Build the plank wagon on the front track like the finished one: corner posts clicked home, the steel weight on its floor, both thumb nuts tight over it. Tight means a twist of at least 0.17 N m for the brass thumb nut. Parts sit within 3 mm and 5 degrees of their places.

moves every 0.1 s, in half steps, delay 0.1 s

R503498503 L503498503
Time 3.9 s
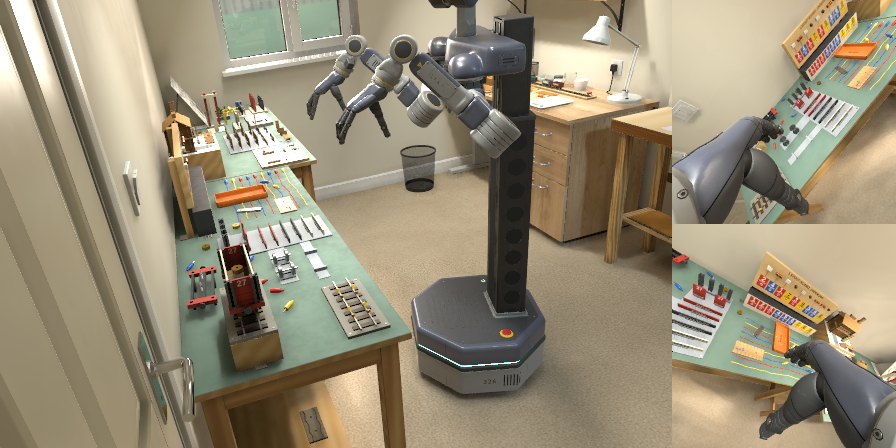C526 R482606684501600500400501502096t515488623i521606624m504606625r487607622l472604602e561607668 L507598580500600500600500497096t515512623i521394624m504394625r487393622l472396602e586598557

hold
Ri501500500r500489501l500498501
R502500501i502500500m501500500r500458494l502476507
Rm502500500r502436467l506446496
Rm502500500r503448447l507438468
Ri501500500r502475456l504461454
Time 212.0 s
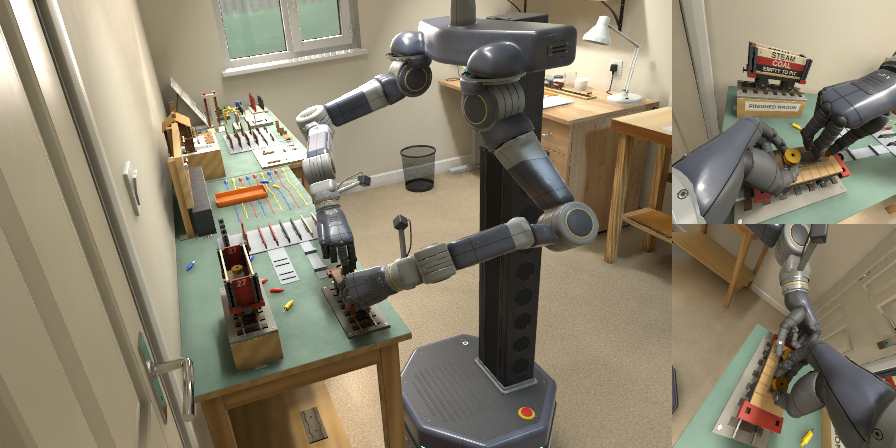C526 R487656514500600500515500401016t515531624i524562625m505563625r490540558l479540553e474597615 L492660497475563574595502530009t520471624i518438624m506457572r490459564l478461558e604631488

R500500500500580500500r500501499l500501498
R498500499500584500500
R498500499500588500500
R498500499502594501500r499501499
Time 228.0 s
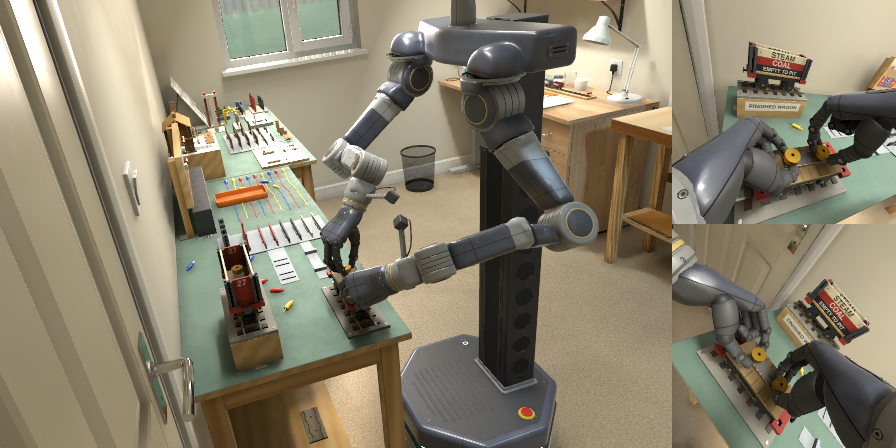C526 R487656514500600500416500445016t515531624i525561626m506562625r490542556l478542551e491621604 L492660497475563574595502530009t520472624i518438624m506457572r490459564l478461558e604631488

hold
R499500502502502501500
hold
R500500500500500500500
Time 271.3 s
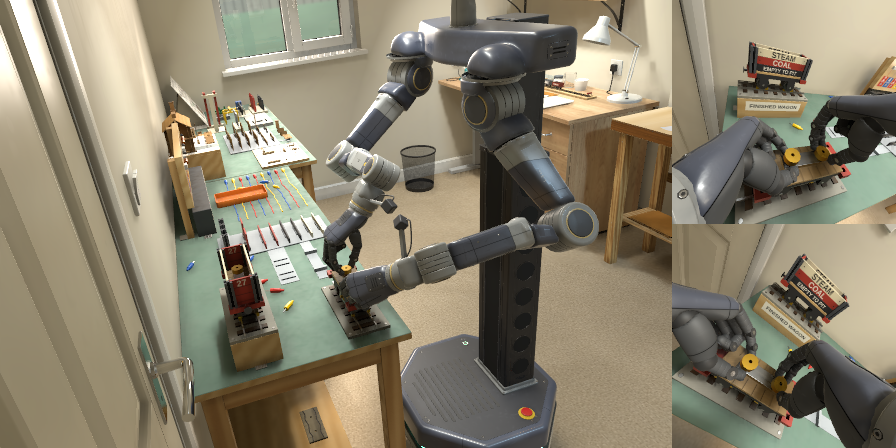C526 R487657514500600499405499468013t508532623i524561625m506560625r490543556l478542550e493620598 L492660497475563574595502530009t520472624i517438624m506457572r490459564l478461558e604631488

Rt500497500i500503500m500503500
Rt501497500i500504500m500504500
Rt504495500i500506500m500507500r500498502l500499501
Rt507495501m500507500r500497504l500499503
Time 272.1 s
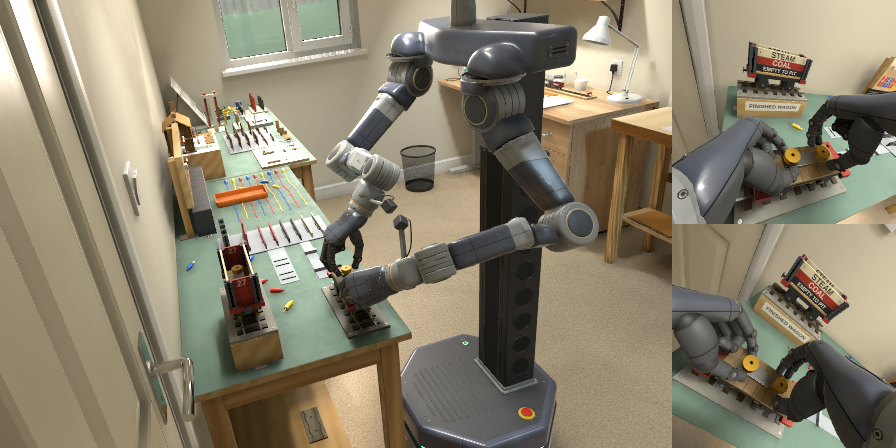C526 R487657514500600499405499468030t513524624i524569625m506570625r490541562l479539556e493620598 L492660497475563574595502530009t520472624i517438624m506457572r490459564l478461558e604631488

Rr500500502l500500502
Rr500500502
Rr500500502
Rl500500502
R500494500r500499501 L503516503t498501500i499497501e503492490
R500482500 L503500503t500499500i500501500e508476473
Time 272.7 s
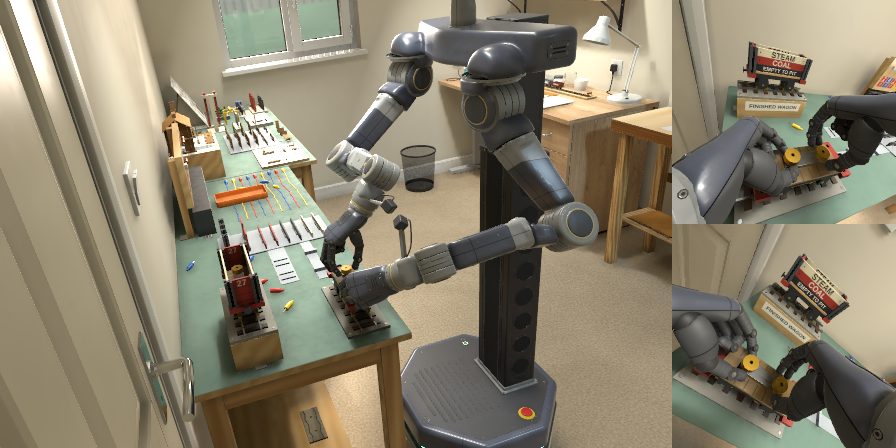C526 R487657514500600499405500468029t515525624i524569625m506570626r490541565l478539559e493620598 L492660497475563574595502530009t520472624i517438624m506457572r490459564l478461558e604631488

R500472500r500500501 L503476505t500502500i500499500e508470465
R499462502l501500500 L501450504t500503500i500498500e507474469
R503462505 L503442505t501504500i500497500e505478476
R503472503 L503454503500500500500t500506500i500493501e503484484
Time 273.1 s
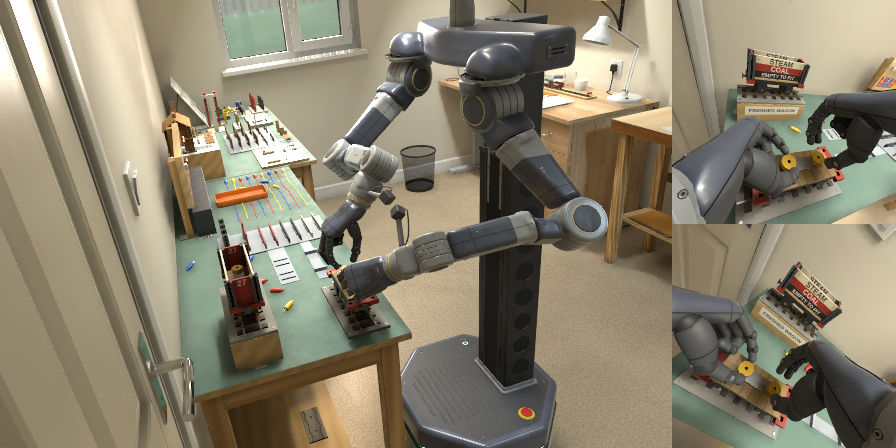C526 R486650513500600499405500468029t515525624i524569625m506570626r490540566l479539560e492618597 L492653497477564573595500530013t519474624i517436624m506457572r490459564l478461558e605626482

R503484503 L501474502t498505500i499493501m500500501r500500501l500500501e500492492
L499490502t496504500i498494501m500500502e499498496
Li498496500r500500502
Lr500501501l501500501
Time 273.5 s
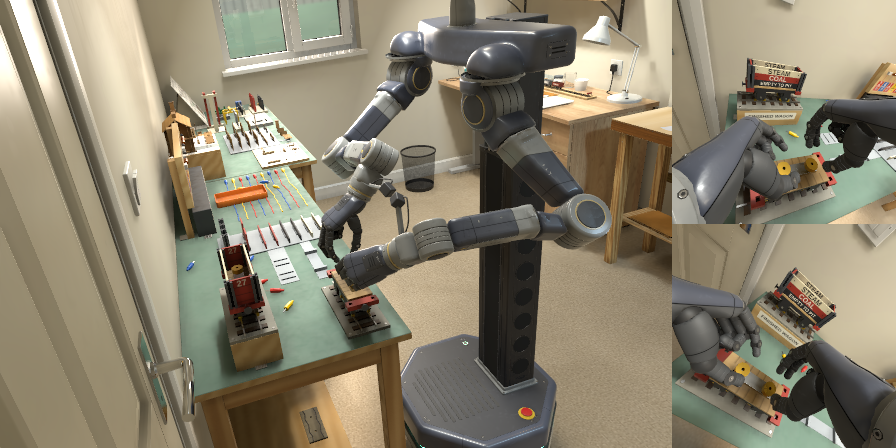C526 R487647513500600499405500468029t515525624i524569625m506570626r490540566l479539560e491617596 L492648498477564573595500530022t517480624i516428625m506457573r490459565l478461559e606624480

hold
Li500499500
hold
R503500503
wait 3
Rt500499501i499502501m500499499
Rt500491502i498511502m499491494
Rt500478502i496524502m499478477
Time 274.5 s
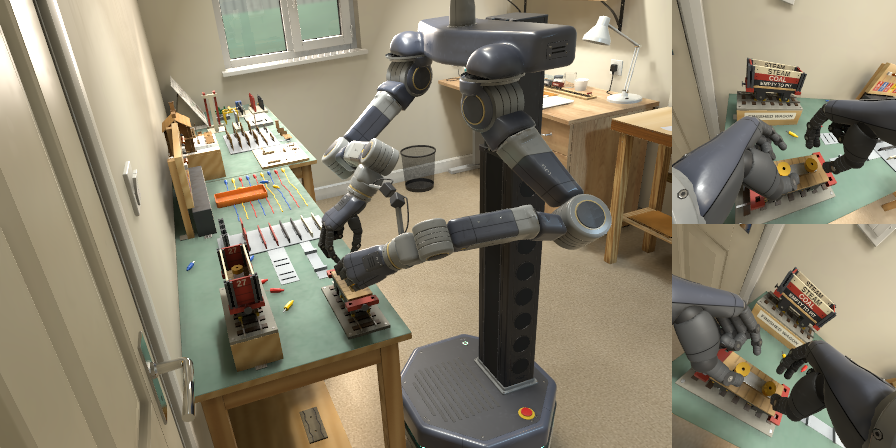C526 R487647514500600499405500468030t515524624i524569626m506569626r490540566l479539560e491617596 L492649498477564573595500530024t516480624i515426625m506457574r490460566l479461560e606624480

Rt500469499i494531498m499477462
Rt500472497i494525496m499486462
Rm501494472
hold
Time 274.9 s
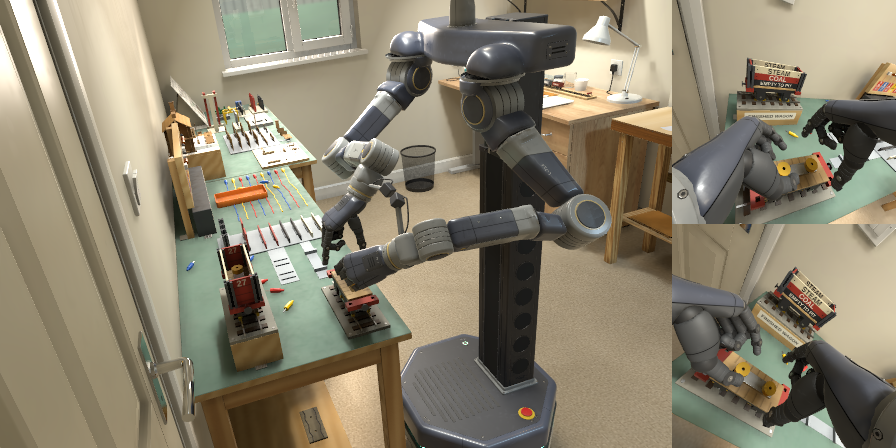C526 R487647514500600499405500468062t515495625i519600626m505545589r490540566l479539560e491617596 L492649498477564573595500530024t516480624i515426625m506457574r490460566l479461560e606624480

Ri498501499m501499494
hold
Lt499501501i500498501m500500501
Lt499508502i501490502m499499512
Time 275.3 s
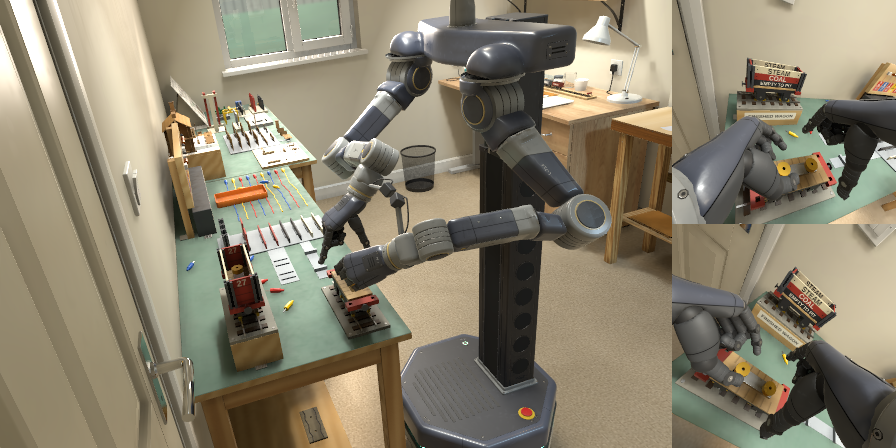C526 R487647514500600499405500468070t515488623i515603625m506543575r490540566l479539560e491617596 L492649498477564573595500530024t516480624i515426625m506457574r490460566l479461560e606624480

Lt499519502i504481502m498488533
Lt500526499i505477499m498458547
Lt501523497i507479497m499446539
Lm502454519
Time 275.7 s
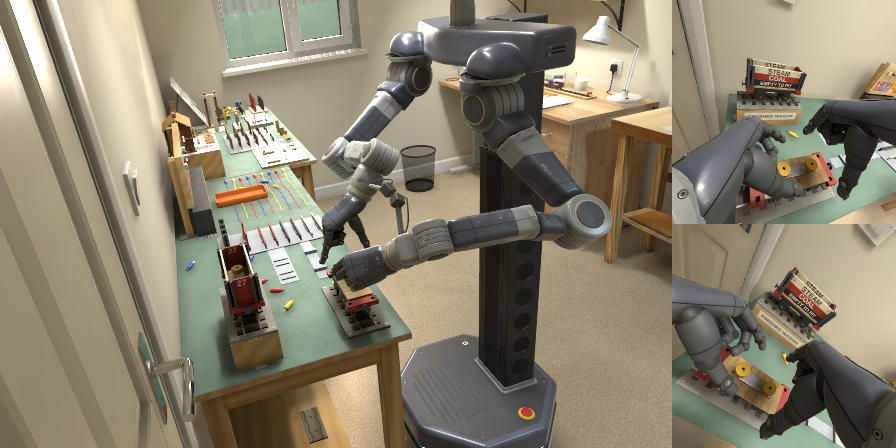C526 R487647514500600499405500468069t515488623i515601625m506543575r490540566l479539560e491617596 L492649498477564573595500530057t514498626i519408627m504445608r490460566l479461560e606624480

Lt500507498i503493498m502471502
hold
hold
hold
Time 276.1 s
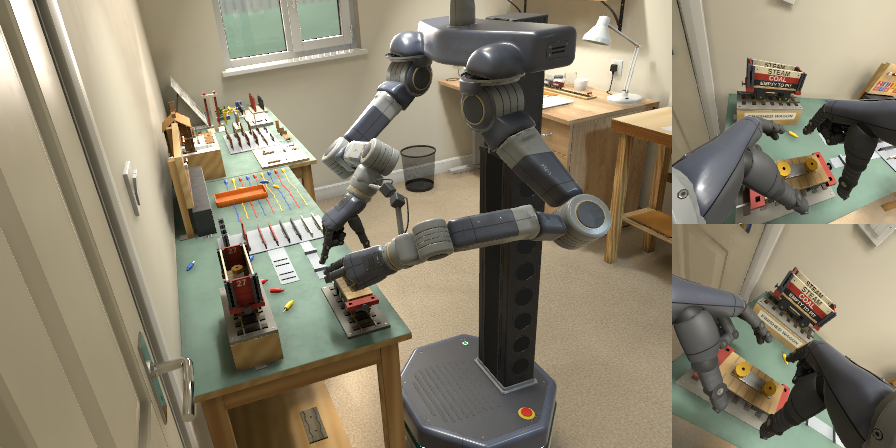C526 R487647514500600499405500468069t515488623i515601625m506543575r490540566l479539560e491617596 L492649498477564573595500530096t515512623i523394624m506395626r490460566l479461560e606624480

hold
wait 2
R501498504496500499500t500510501i500495500 L501498502496500499500t500494501i500510501m500507500
R501500504490502497500t500516501i500489500 L501498502490500497500t500488501i500517501m500513500
R500502506485502495500t500515501 L501496504484500497500t500487501i500515501m500513500
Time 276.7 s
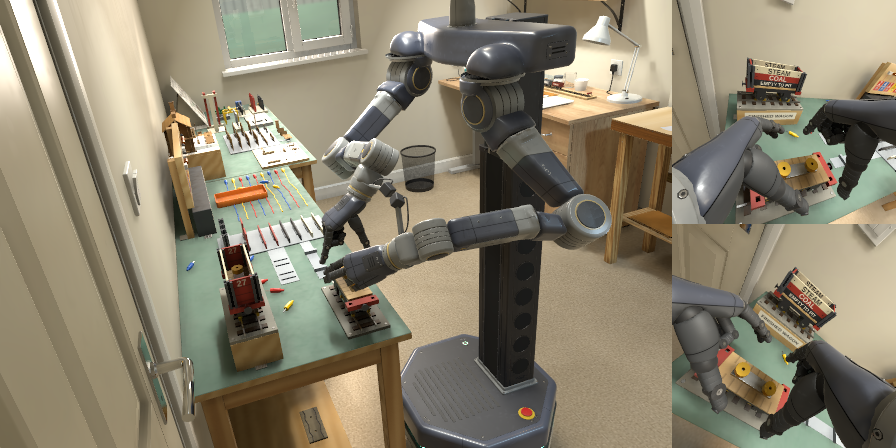C526 R487647514500600498405500468066t515490623i515599626m506543575r490540566l479539560e491617596 L492649498477565573595500530096t515511623i523396624m506395625r490460566l479461560e606624479

R500504508479500494500t500512500 L502498507479500494500t500487500i500513500m500513500
R500504508475500493500t500513500i500493499 L502498509475500493500t500487500i500513500m501512500
R500506508474500490500t500513500i500488500 L500498508473500492500t500487500i500512500m501512500
R500506508474500490500t500512500i500487500e512530550 L500498506471500491500t500487500i500512500m500512500
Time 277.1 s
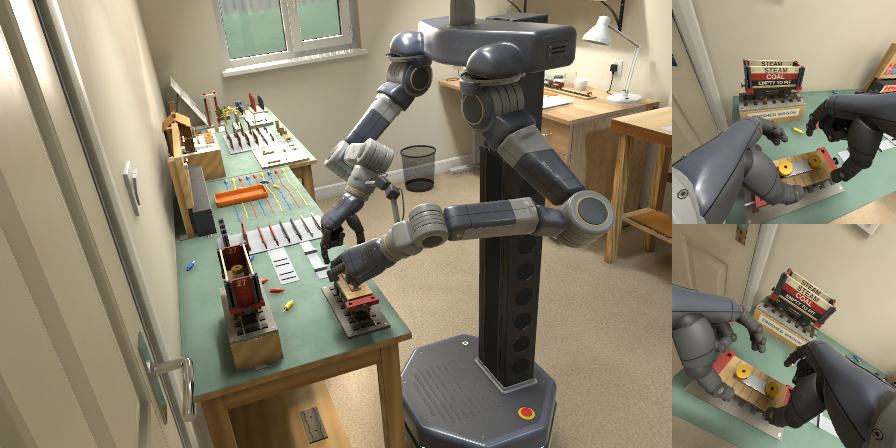C526 R487648514505599484405499469043t515508624i515589625m506543575r490540566l479539560e493623604 L492649498480576562595500530065t515494624i523416625m506412625r490460566l479461560e605620475

R498506508473502492500t500510500i500488500e517528549 L500498506471500491500t500489500i500505500m500512500
R500506506473502492500t500499500i500498500 L500498506473500492500t500491500i500505500m500505500
R500506506473500492500t501507499i501491499m500500498r500500498l500500498 L500498506473500492500t500498500m500505500
R500506508473500492500t500502500i500495500m500500499r500500499l500500499 L500498508473500492500t500498500e469490478
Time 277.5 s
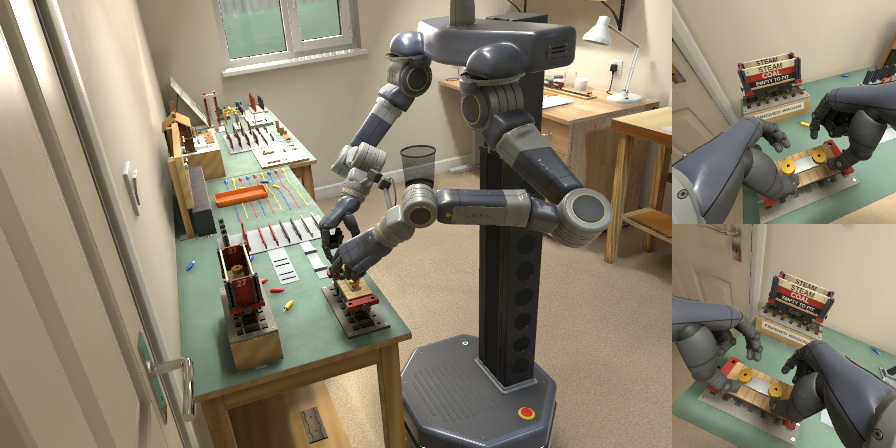C526 R487650514511593464405500470023t515520624i515574625m506543575r490540566l479539560e497629615 L492649498486588545595500530039t515480624i523427625m506426625r490460566l479461560e601617470

R500506508471502491500r500499500l500499500 L500498508473500492500t500498500i500502500
R500508508471502491500t500504500i500497500r500500501l500500501 L500500508471500491500t501488498i500506499m500506499r500499498l500500498
R500508508473502492500t501515497i501486497m500500498r500500498l500500498 L500500506471500491500t500497500i500502500m500502500r501500500l501500500
R500506506475500493500t500504499i500496499m500500501r500501500l500501500 L500498508473502492500t500501500i500498500m500499500r500500501l500500501
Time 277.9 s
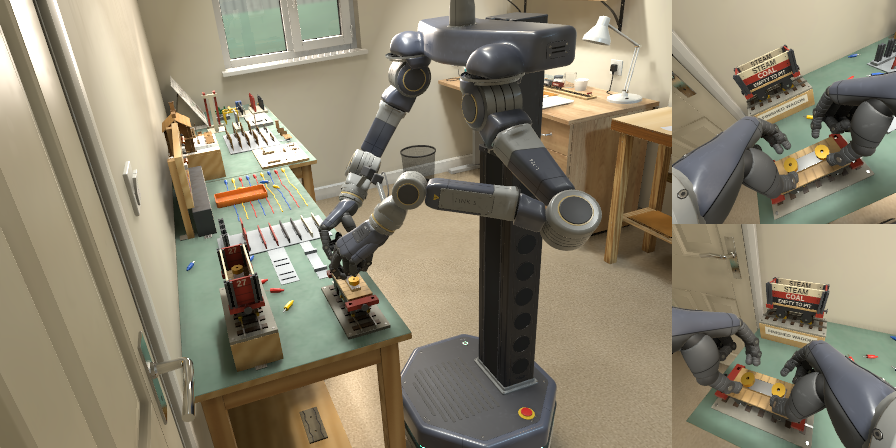C526 R487651515517582446404500471018t515523624i515569625m506543573r490540566l479539559e507637625 L492650499492596526595500530032t515476624i523430625m506429625r490460565l479461559e594616466

R500506506476500491500t500497501i499504501r500500501l500500501e545520530 L500500506475500493500l500500501
R500506506479500492500 L502500507479500494500
R500506506483502495500t500495501 L502500507483500495500
R501504504487502496500 L500500506487500496500
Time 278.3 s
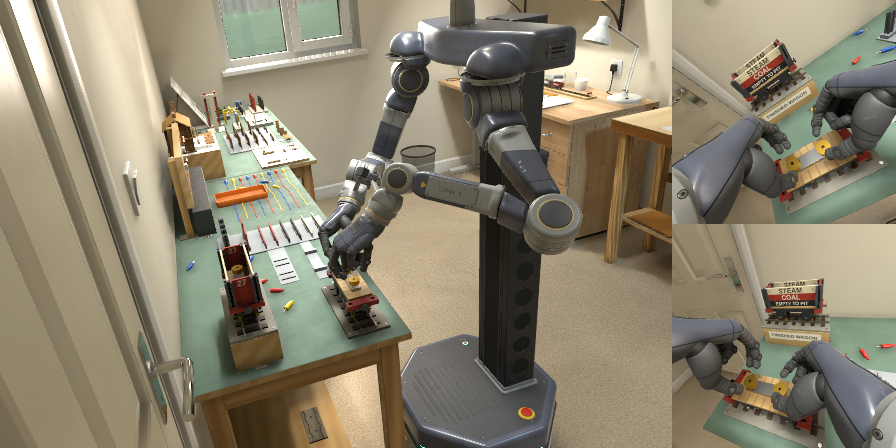C526 R486652515521570432404501471015t515526624i515568625m506543574r490540566l479539560e517641631 L492650499497600507596501529033t515477624i523429625m506428625r490460566l479461560e585615464

R501500502490500497500 L501500504490500497500
hold
R501500502 L501498502
hold
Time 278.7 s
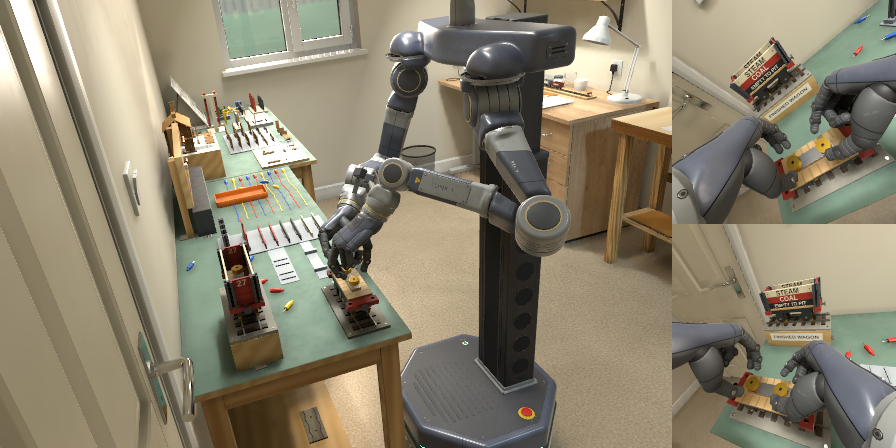C526 R486652515522565427404501471017t515524624i515570626m506543574r490540566l478539560e522643633 L492650499499600500596501529034t515477624i523428625m506428625r490460566l478461560e581615463

hold
R502510501 L501506502
R502520499499502502500 L500514500501502498500
R502522499 L500518500
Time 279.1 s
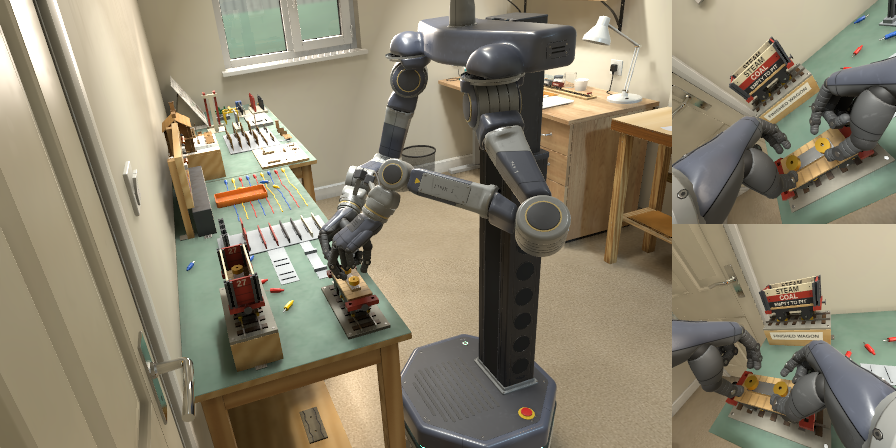C526 R486654515522565427404500471017t515524624i515570626m506543574r490540566l478539560e522643633 L492651499499600500596500529034t515477624i523428625m506428625r490460566l478461560e581615463

R504522501 L500518500
R501520502e505502504 L501516502e502500501
R501516502e501500504 L501512502
R501510502
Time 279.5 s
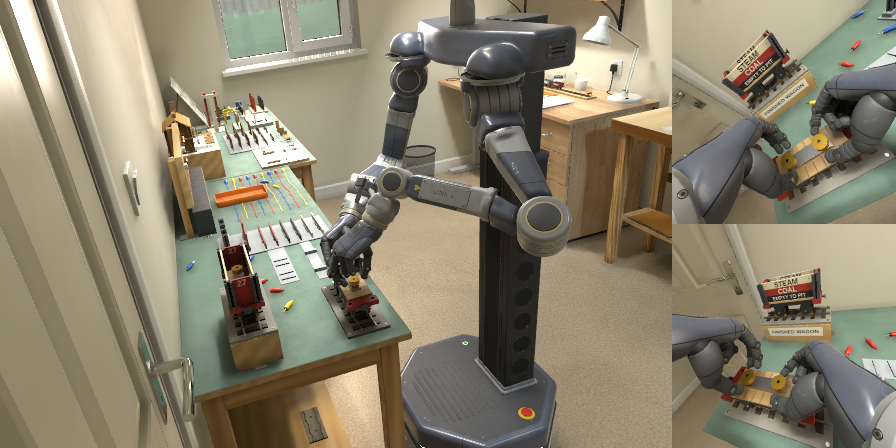C526 R487659515521565427404500472017t515524624i515570626m506543574r490540566l478539560e526644633 L492655499500600501596500529034t515477624i523428625m506428625r490460566l478461560e582616463

L501502502
R501500502
hold
hold
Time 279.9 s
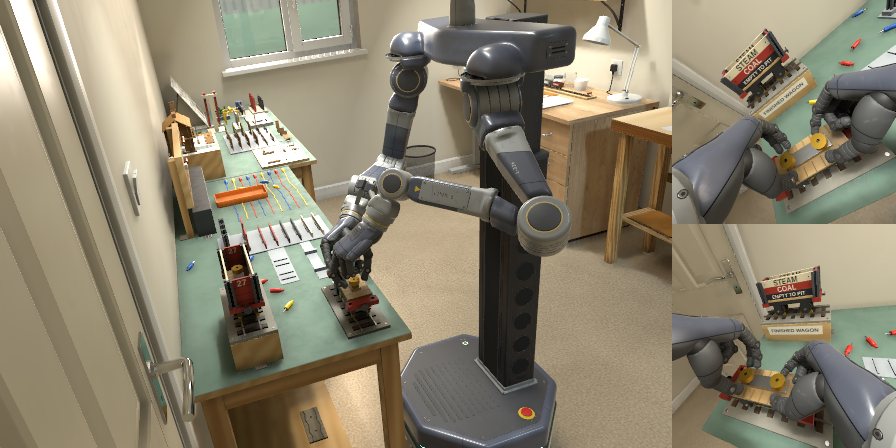C526 R487659515521565427404500472017t516524624i515570626m506543574r490540566l478539560e526644633 L492656499500600500596500529034t515477624i523428625m506428625r490460566l478461560e582616464

R501506502t499499500
R501512502i500500499
R501516502
R502518501t497500500
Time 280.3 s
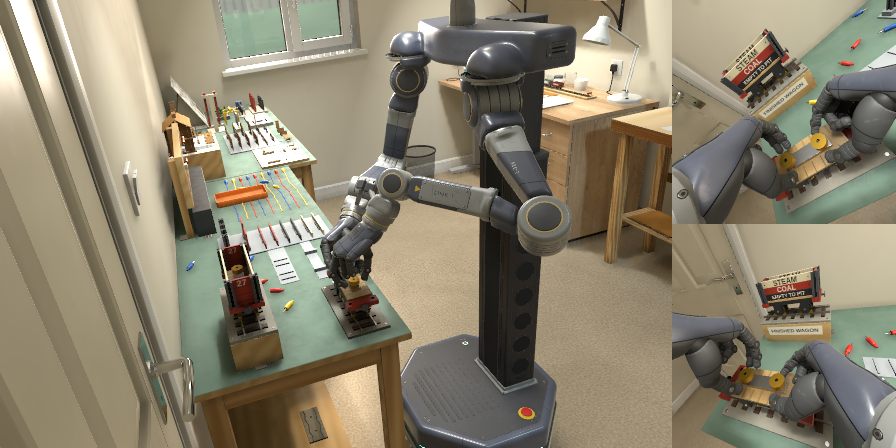C526 R487660515521564426404499472017t517524624i516569625m506543574r490540566l478539560e526644633 L492655499500600500596500529034t515477624i523428625m506428625r490460566l478461560e582616464

R502518501t497501500
R502520501t498510498i500492499m500500498r500500498l500500498
R502522501t499519495i501483496m500500497r500500497l501500497
Rt499526492i502476493m500500497
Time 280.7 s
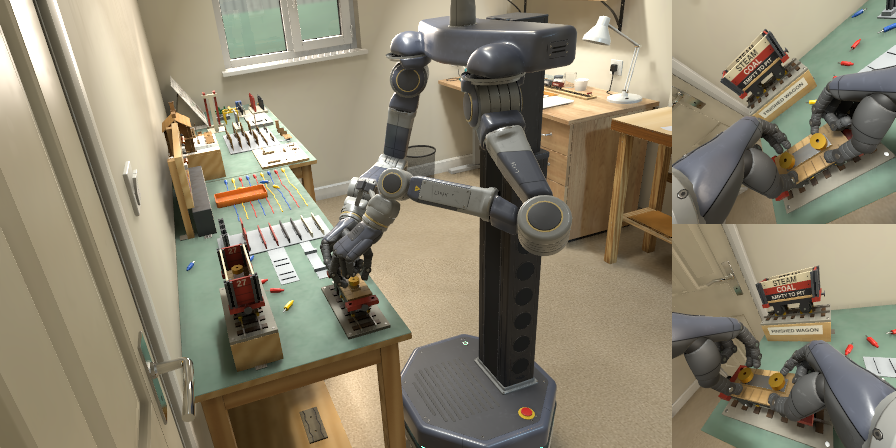C526 R486660515521563426404499472015t518526624i517569625m506543573r490540565l478539559e527644633 L492655499500600500596500529034t515477624i523428625m506428625r490460566l478461560e582616464

Rt499519494i501481494m500500497r500500497l501501497
Rt498512497i500490497m500500497r500500497
Rt497503500i499499500m500500497l501500498 L500498500
Rt496496501i498505501m500500497r500500497l500500498
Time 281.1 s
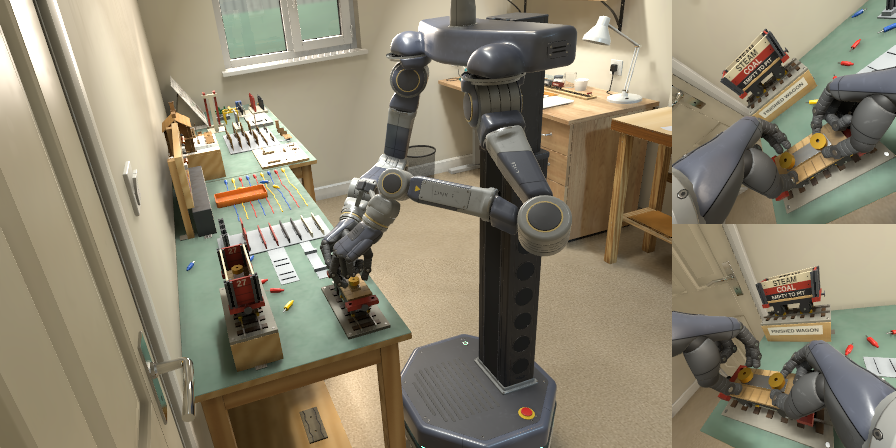C526 R486660515521563425404498472008t519530623i517563624m506543569r490540561l479540555e527644633 L492655499500600500596500529034t515477624i523428625m506428625r490460566l478461560e582616464

R502522501r500501498l500501498 Lt500496500i500503500m500504500
Rm500500501r500501501l500500501 Lt500495500i500504500
Li500504500m500504500
R502524501m500500504r500500503l500499503 Lt500496500i500504500m500504500
Lt500497500i500504500m500504500
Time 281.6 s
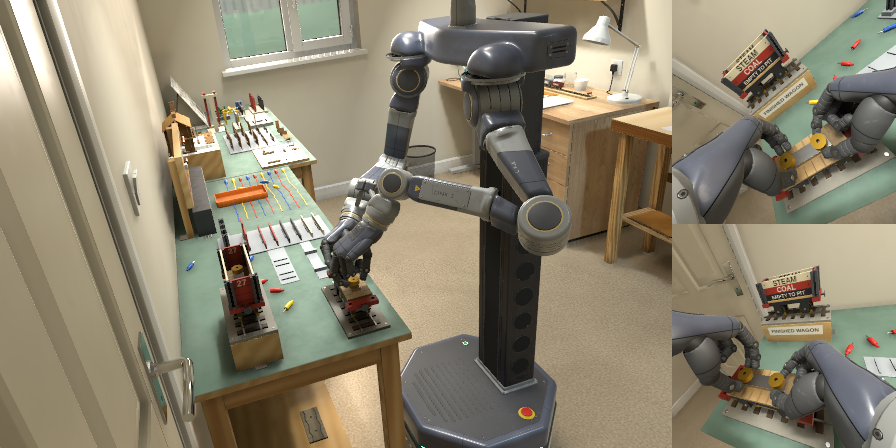C526 R487660515521563425404498472008t519530623i517563624m506543569r490541561l479540555e527644633 L492655499500600500596500529026t515473624i523432625m506432625r490460566l478461560e582616464

Lt500497500i500504500m500504500
Rm500500501r500500502l500500501 Lt500497500i500504500m500504500
Lt500501500i500504500m500499500
Li500505500m500499500
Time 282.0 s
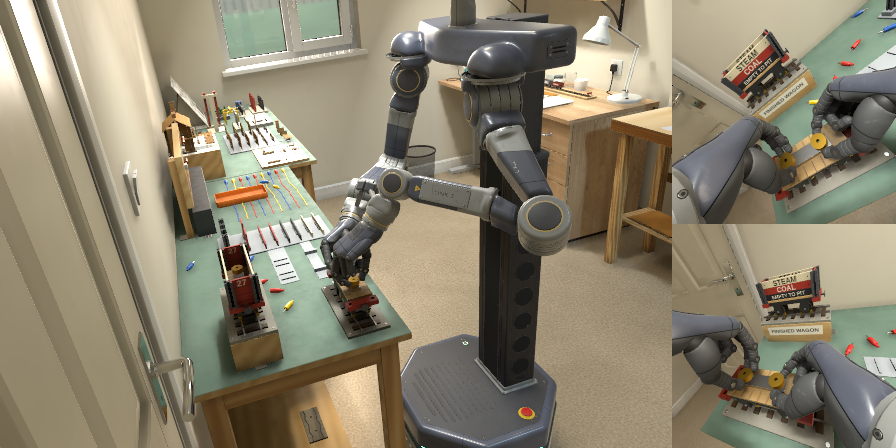C526 R486660515521563425404498472008t519530623i517563624m507543571r490540564l479539557e527644633 L492655499500600500596500529019t515470624i524437625m506436625r490460566l478461560e582616464

Lt500496499i500501499m500502499
Lt500491498i499503499m500505499r500500497l501500498
hold
L500500500500506500500t500492498i499504499m500505499r500500497l501500497
L500500500500540500500t500492498i500505498r500500497l501500497
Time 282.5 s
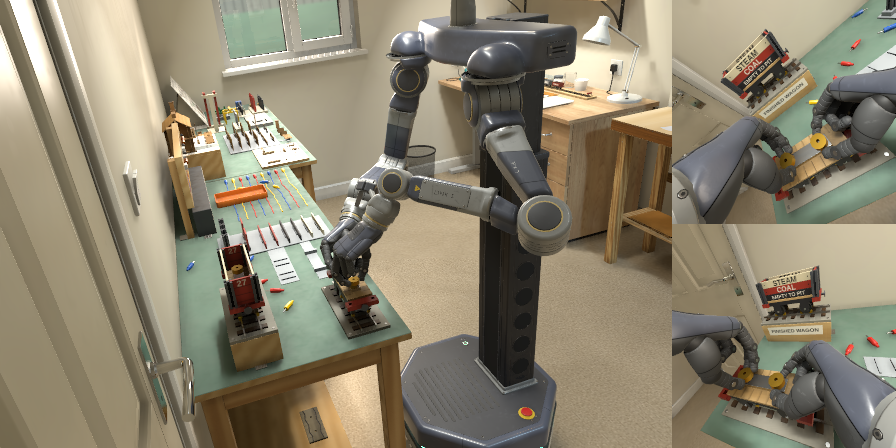C526 R486660515521563425404498472008t519530623i517563624m507543572r490540564l479539558e527644633 L492655499500600500596500528017t515469624i523438625m506436625r490460564l479461558e582616464

L502502501501574498500t500491498m500505498r500500497
L502502501502584499500t500490498m500506498r500500497l500500498
L502502501502582501500t501489497i499505499r500500497l500500498
L500500500502578501500t501487496i499506498m499507497l500500498
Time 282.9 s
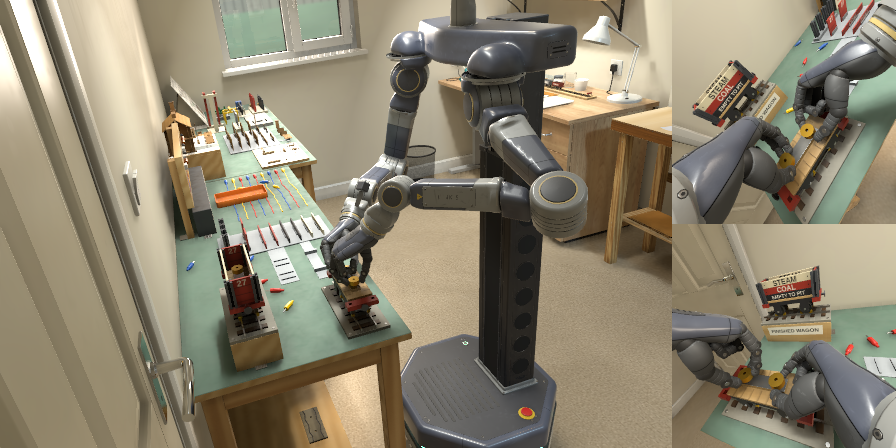C526 R486660515521563425404498472008t519530623i517563624m507543572r490540564l479539558e527644633 L492655499501600500597499477017t515469624i524438625m507436625r490460561l479461555e585602456

L500500500502574501500r500499497l500499498
L498500499502576501500i499506498l500499498
L500500500502584501500
L499500502502592501500
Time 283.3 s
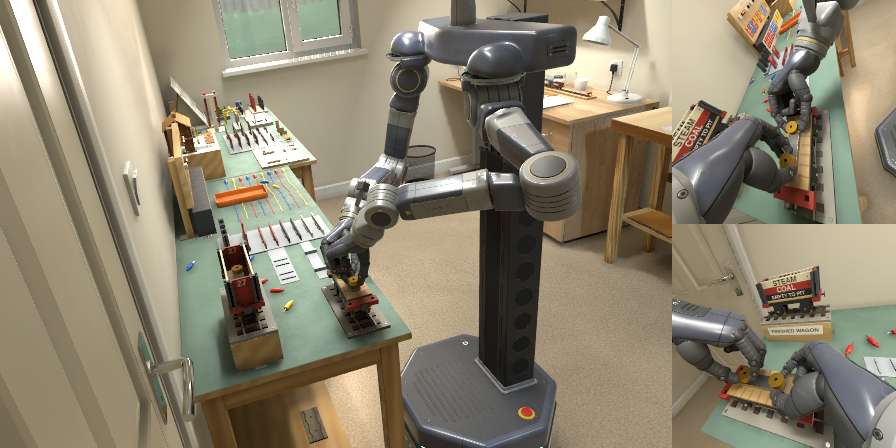C526 R486660515521563425404498472008t519530623i517563624m507543572r490540564l479539558e527644633 L492655499501600500569499427016t516469624i524438625m506437625r490459557l478460552e579591451

L499500502502594501500r500499499l500499499
L499500502502596501500e412502509
L499500504500596500500
L499500504500596500500t499487496r500498499e403488519
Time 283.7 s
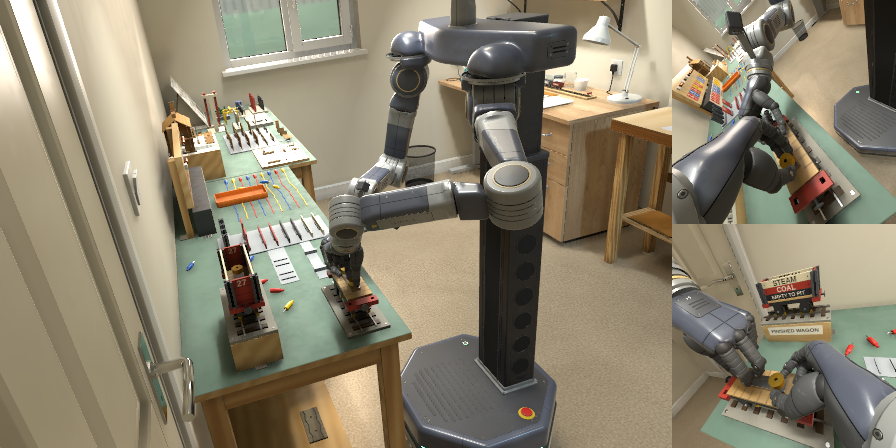C526 R486660515521563425404498472008t519530623i517563624m507543572r490540564l479539558e527644634 L492655499500600500505500400016t516469624i524439625m506437625r490459557l478459551e564594453

L499500504501596498500
L501500504501596498500e405478530
L501500504500596500500
L501500502500596500500e425478536
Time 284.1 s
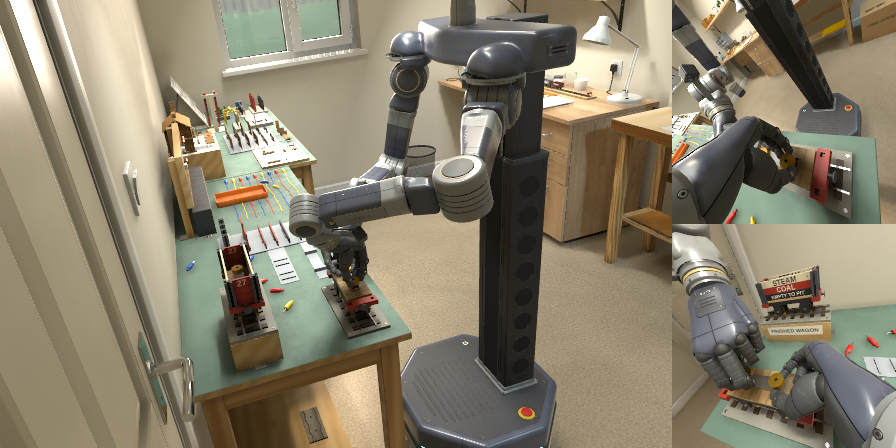C526 R486660515521563425404499472008t519529623i517563623m507543572r490540564l479539558e527644634 L491655499501600500438501421016t516470624i524439625m506438624r490457556l478459551e544590458

L501500504500596500500
L501498504500588500500e444480533
L501498502499556498500
R504524499 Lt497486496i499505499
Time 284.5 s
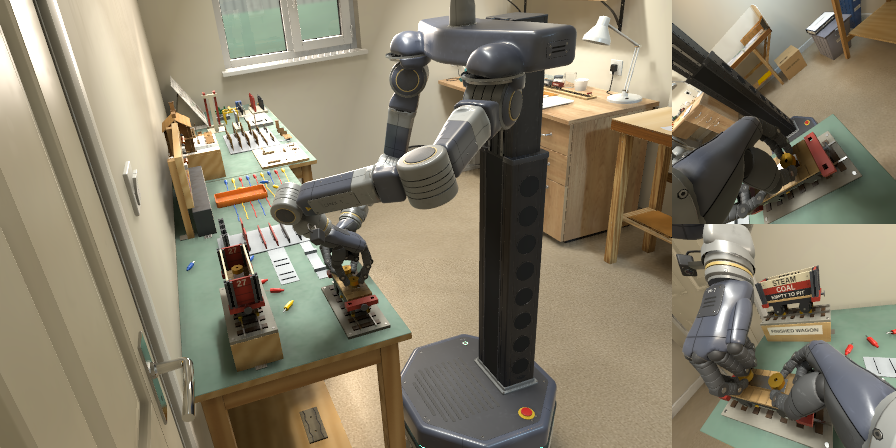C526 R486660515521563425404499472009t519529623i517563623m507543572r490540564l479539558e527644634 L491655499501600501403501475016t517470624i524439625m506438624r490457556l478459551e530586465

L503500503500504500500
hold
hold
L500500500
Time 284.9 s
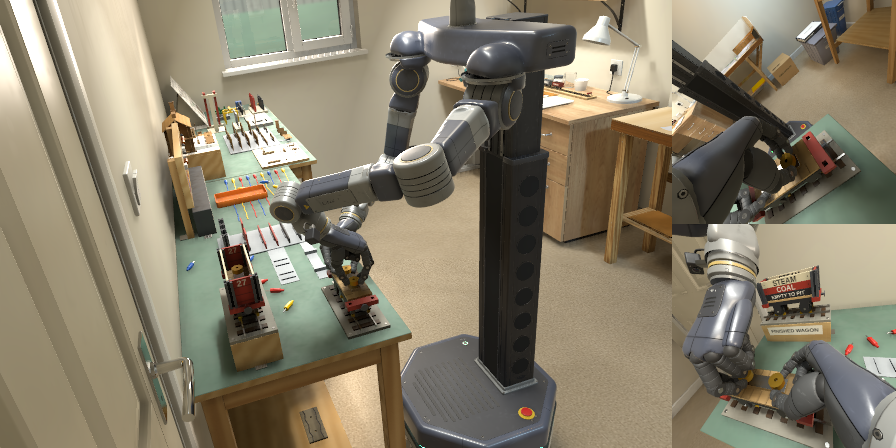C526 R486660515521563425404499472009t519529623i517563623m507543572r490540564l479539558e527644634 L491655499501600501402501479016t516470624i524439625m506438624r490457556l478459551e529585466

hold
hold
hold
L500500500500500500500
hold
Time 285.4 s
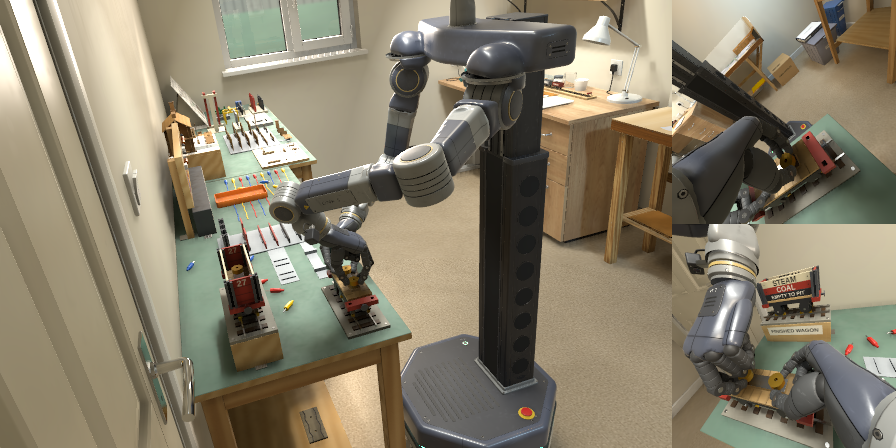C526 R486660515521563425404498472008t519529623i517563623m507543572r490540564l479539558e527644634 L491655499501600501402501479016t515469624i524439625m506437625r490457556l478459551e529585466

hold
hold
L502500501498498499500m500506498
L503500503498488501500t499494498i499502499m500503499
L505500506498472501500t500501500i500499500m500499500
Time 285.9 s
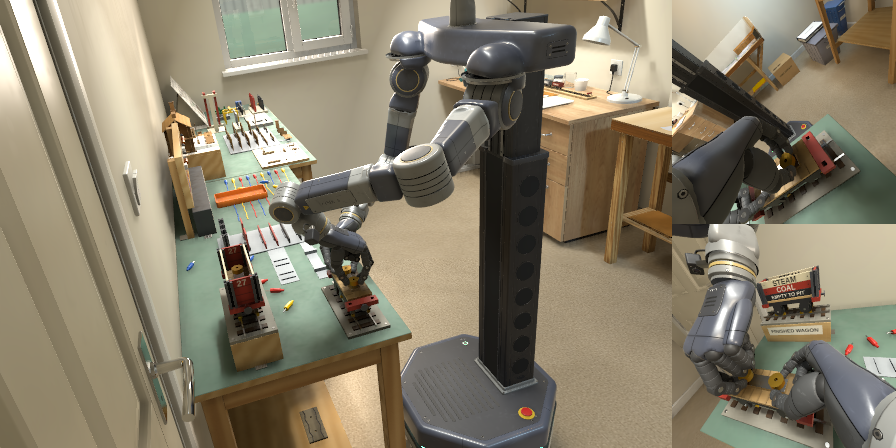C526 R486660515521563425404498472008t519529623i517563623m507543572r490540564l479539558e527644634 L491655499501600501403501477016t515469624i524439625m506437625r490457556l478459551e529585466

L505500506499440502500t500502500i500498500m500498500e534514479
L503502503499408502500t500502500i500497500m500497500
L502502501500392500500t500502500i500496500m500496500e579526461
L501500498500390500500t501503500i500494500m500496500r500502502l500501501
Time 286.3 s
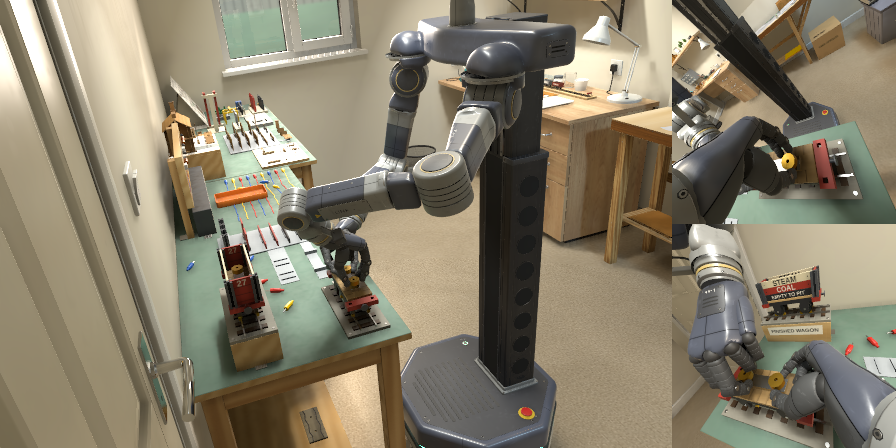C526 R486660515521563425404498472008t519530623i517563624m507543572r490540564l479539558e527644633 L491655500500600500427500432023t514473624i524436625m506435625r490457556l478459551e537589461

L502500499500390500500r500501504l500501503e600522465
L502500499500390500500r500503505l501503504
L502500499500392500500r500501506l501501505e610516481
L500500500499392502500
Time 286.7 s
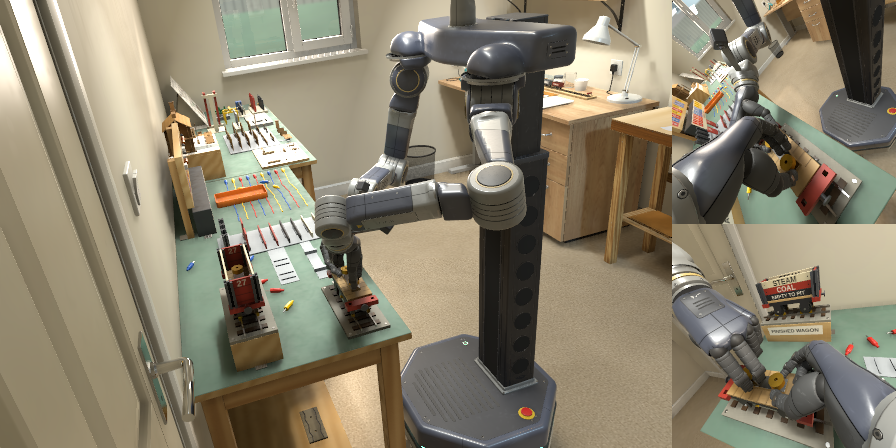C526 R486660515521563425404498472008t519530623i517563624m507543572r490540564l479539558e527644634 L492655499501600500501500400029t516476624i524431625m506431625r490459560l478461555e558593454

L500500500500396500500t499500500m500499500r500500504l500499503e592500494
L500500500500402500500l500500502
L500500500500410500500r500500502l500500502
L501500504501418502500e545512509
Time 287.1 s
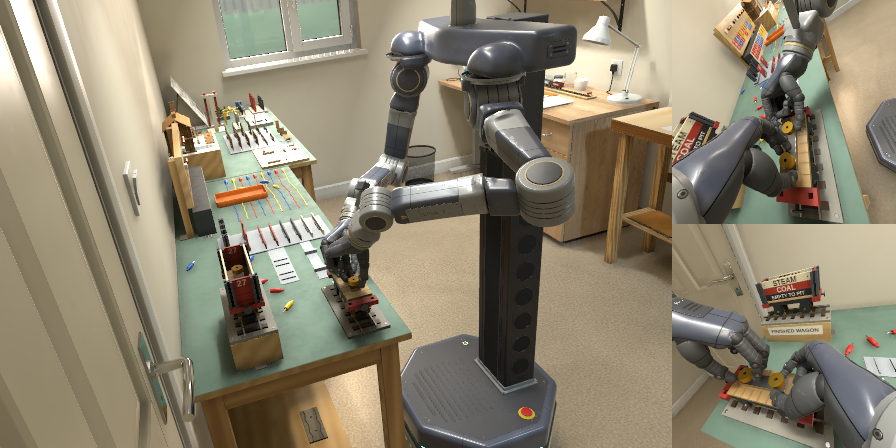C526 R486660515521563425404498472008t519530623i517563624m507543572r490540564l479539558e527644633 L492656499501600500570499429030t515476624i524431625m506431625r490460565l478461558e578593452

L501500504502422501500e544564528
L499500502500420500500e533592543
L497500497498414499500
L497498497498420501500
